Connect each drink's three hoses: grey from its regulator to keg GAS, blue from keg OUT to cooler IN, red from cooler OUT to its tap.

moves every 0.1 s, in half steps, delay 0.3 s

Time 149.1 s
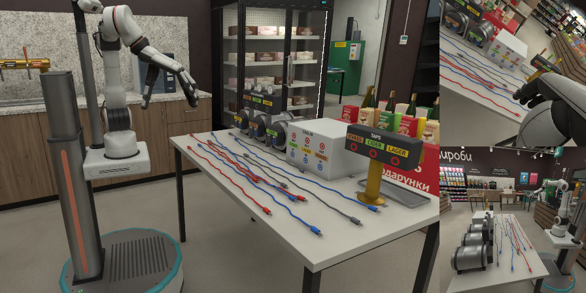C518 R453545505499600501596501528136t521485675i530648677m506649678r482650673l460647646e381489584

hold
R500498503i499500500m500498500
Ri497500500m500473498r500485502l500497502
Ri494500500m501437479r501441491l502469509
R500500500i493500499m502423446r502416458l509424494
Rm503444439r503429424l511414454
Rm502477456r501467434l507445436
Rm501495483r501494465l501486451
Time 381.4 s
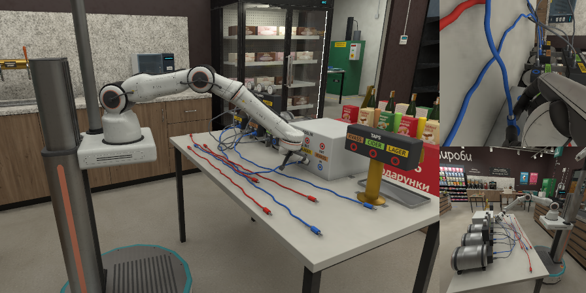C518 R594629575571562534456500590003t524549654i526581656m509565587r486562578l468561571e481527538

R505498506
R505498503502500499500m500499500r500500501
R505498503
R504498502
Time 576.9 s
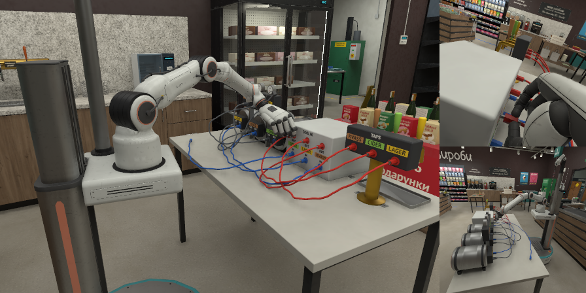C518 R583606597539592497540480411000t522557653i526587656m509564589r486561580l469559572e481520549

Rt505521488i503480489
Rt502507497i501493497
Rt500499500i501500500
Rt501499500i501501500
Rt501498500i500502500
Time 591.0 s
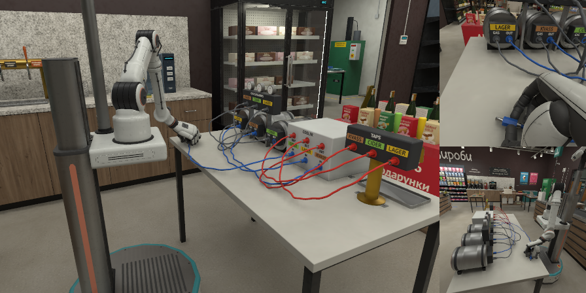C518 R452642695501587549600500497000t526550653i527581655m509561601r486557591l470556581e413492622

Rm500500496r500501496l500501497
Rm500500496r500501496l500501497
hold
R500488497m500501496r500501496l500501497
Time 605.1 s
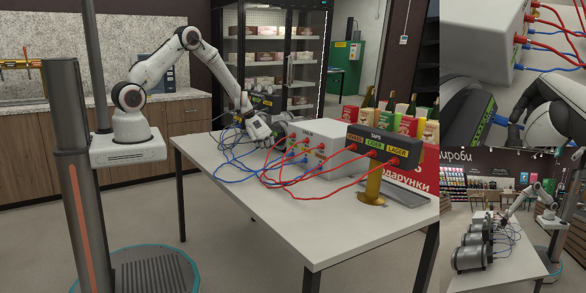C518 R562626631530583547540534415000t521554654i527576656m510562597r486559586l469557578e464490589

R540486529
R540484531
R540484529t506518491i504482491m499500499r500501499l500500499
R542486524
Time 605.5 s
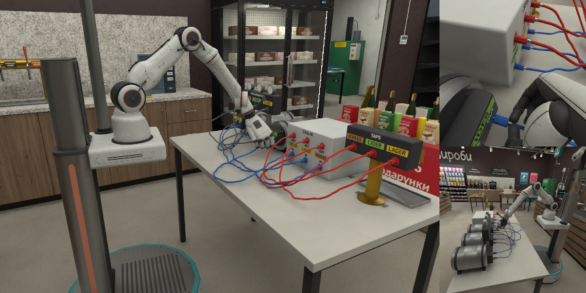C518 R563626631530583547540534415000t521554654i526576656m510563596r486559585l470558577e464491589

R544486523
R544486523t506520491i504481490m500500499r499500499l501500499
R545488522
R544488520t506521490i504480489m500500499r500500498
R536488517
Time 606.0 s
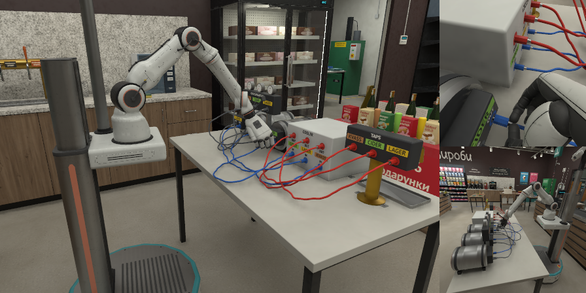C518 R563626631530583547540534415000t521554654i526576655m509563595r486559584l469558576e465491589

R525488513t506522489i504479489m500500499l500501499
R512488508
R504490505t507523487i505478487m500500499
R504490505
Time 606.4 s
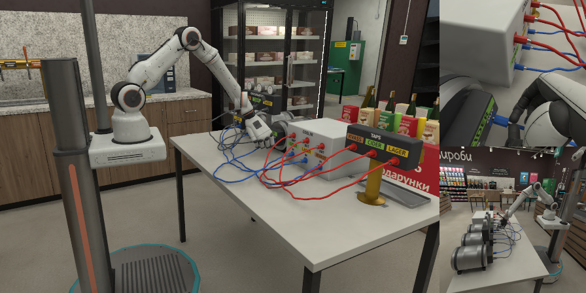C518 R563626630531582548540534415000t521554654i527575656m509563594r486559583l469558575e464490589

Rt507525486i505477485m500500499r499501499l501500499
R505492503
Rt507526485i505476484m500501499
Rt508526484i506475483r500500499
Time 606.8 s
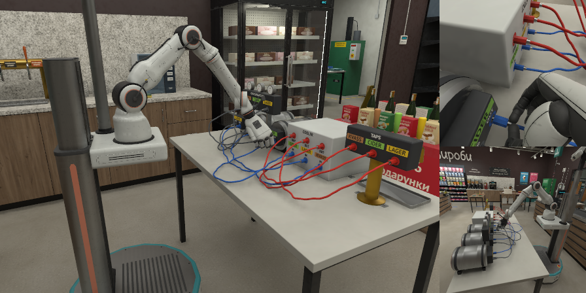C518 R563626630530582548540535415000t521554655i526575657m509563593r486560582l469558575e464489589

R509490508
R512488511t508527483i506474482m500500499r500501499l500500499
R517488514
R521488516t508528482i506473481m500500499r500501499
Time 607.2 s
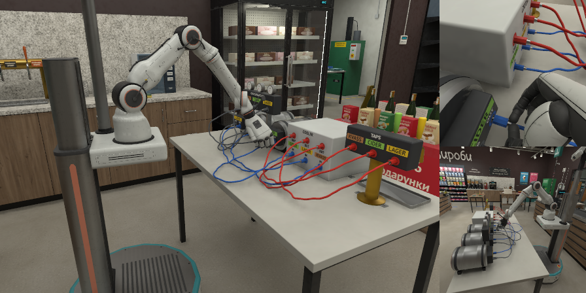C518 R563626630530582548540535415000t521555655i526575657m509564592r486560581l469558574e464489589

R527486519
R531486521t508529482i506472481m500500499r500500499l500501500
R531490521
R535490525t508530481i506471480m500500499l501501499
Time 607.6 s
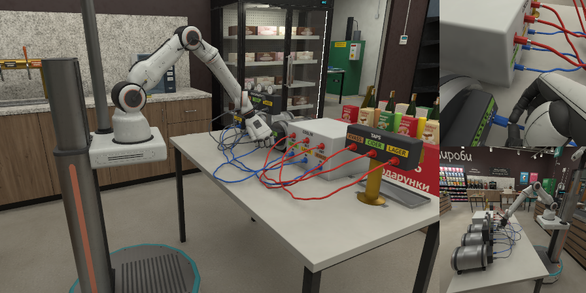C518 R563625631530582548540535415000t521555655i526575657m509564591r486561581l469558573e464490589

R539490527
R545488530
hold
R546488529
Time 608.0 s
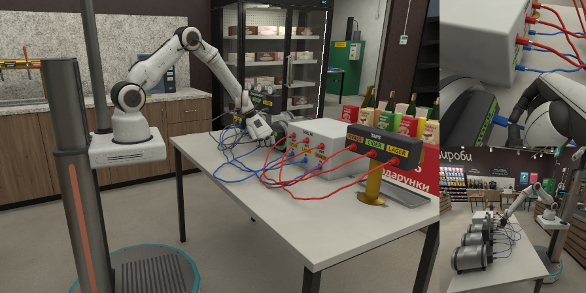C518 R563625631530583547540534415000t521555655i526575656m509564590r486561580l469559573e464491589

R546486529
R546482529
R548484528
R548486525
R548488525
R548490528
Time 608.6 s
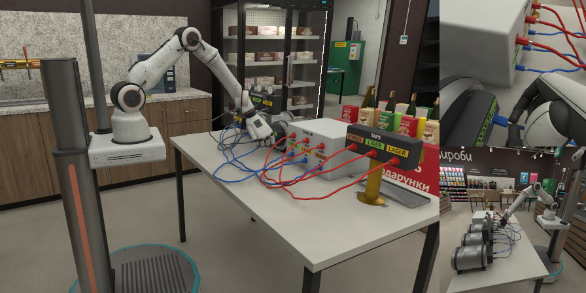C518 R563625631530583547539534415000t520555654i526575656m509564590r486561580l469560572e465491589

R546492529
R546492532
R544492533
R544488536
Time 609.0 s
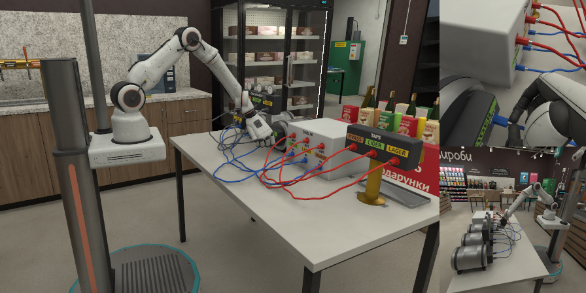C518 R564625631530583547539534415000t520554654i527575656m509564590r486561580l469560572e465491589

R543484534
R541482533
R532484525
R521486516
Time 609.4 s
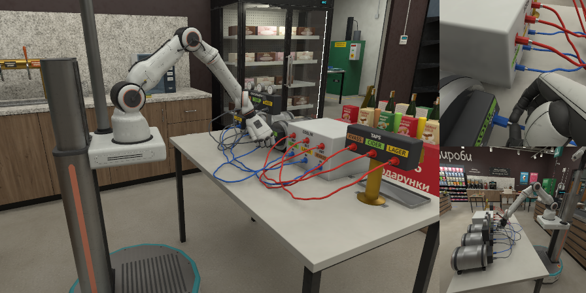C518 R564626631531583547539534415000t519556653i527575655m509564590r486561580l469560572e465491590

R508488509
R498488504
R497490503
Rr500501499
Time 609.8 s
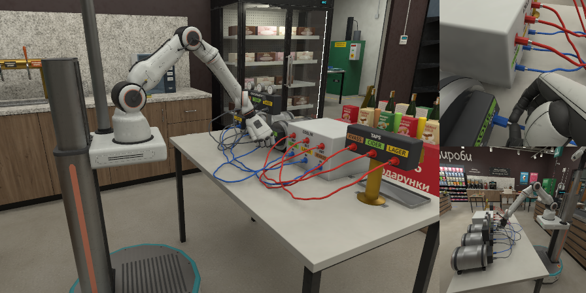C518 R563625631531582548540535415000t519556654i527575656m509564590r486561580l469560572e464490589

Rt509529481i506471479
hold
Ri506472480
R498496501t508521487i504480486m500500503r499499502l501499502
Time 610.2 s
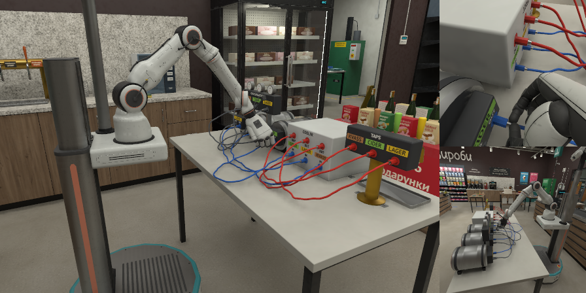C518 R563625631530582548540535415000t519556655i527574657m509564590r486561580l469560572e464489589

R499496496t506510495i501492495m500498510r500498504l501498504
R494478487t505495499i499507499m500499508r500497512l501497510
R486458478t505499500i499504500m500499511r500498507l501498506
R466444463t505495499i499509500l500499503
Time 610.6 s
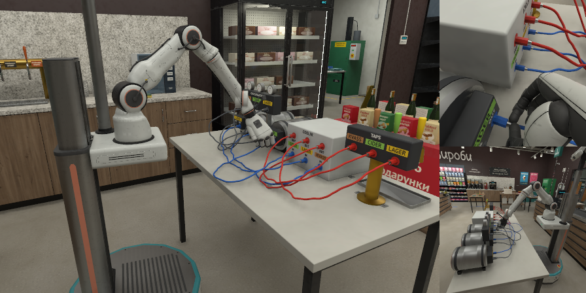C518 R563625631530582548540535415000t519556655i527574657m509563593r486560582l469558574e464489588

R445448452t501490500i498511501m500499505r500500503l500500502
R433456450t500484502i498514500m499500503
R426462450t498483502i498516500
R423464453t495483508i497516508r500499502l501500502
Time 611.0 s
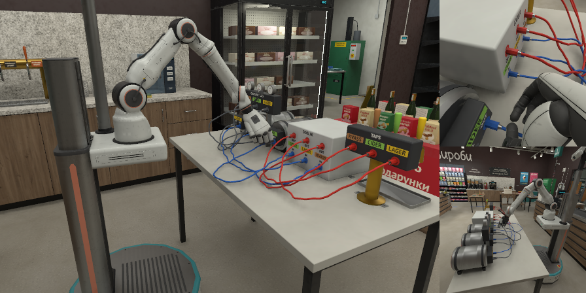C518 R556615624531582548541535415002t525550655i525585657m509561604r486558589l469556581e456479582

R421464452t495485514i497517518r500499502
R421466452t498489517i498512518
R421466452t501494512l500499501
R423466453
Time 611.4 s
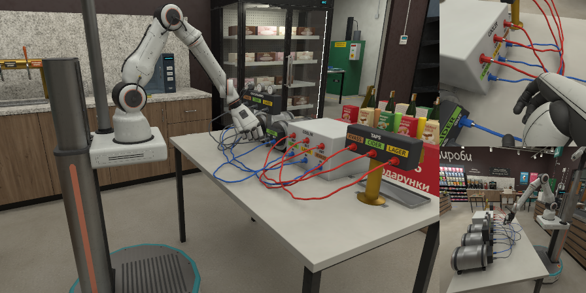C518 R540607614531582549541535416034t521528663i522606666m508561606r486557593l470556583e442468574

R427468455
R442474463
R461482476t500498500
R481492487
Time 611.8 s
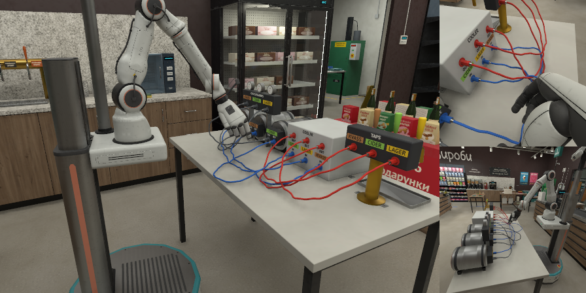C518 R524599604531582549541535416043t522523676i521612677m508561606r486557594l469555584e427460564

R493498495
hold
hold
hold
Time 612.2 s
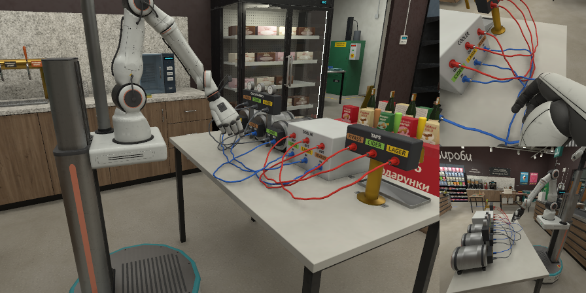C518 R518597600531582549541535416044t522521676i521612677m508561606r486557594l469555584e421459561

hold
hold
R499500498
hold
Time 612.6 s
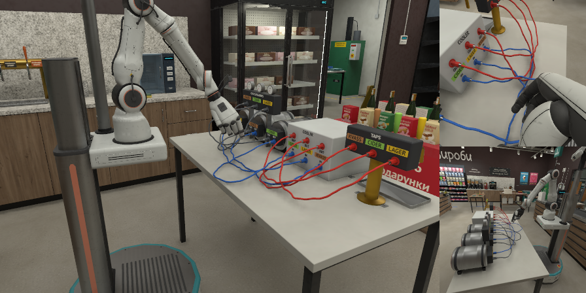C518 R518597600530582548541535416044t522521676i521612677m508561606r486557594l469555584e421459561

hold
R499498498
hold
hold
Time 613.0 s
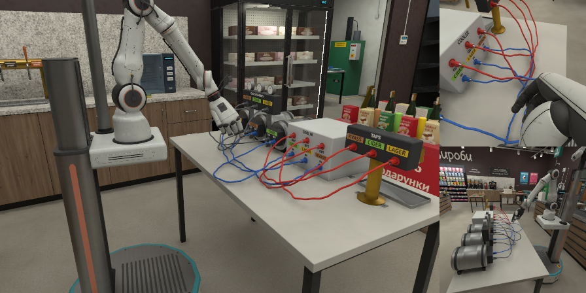C518 R518597600530582548541535416044t522521676i521612677m508561606r486557594l469555584e421459561

hold
hold
hold
hold
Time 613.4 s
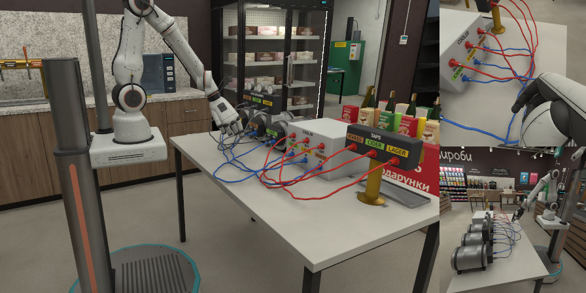C518 R518597600530582548541535416044t522521676i521612677m508561606r486557594l469555584e421459561

done
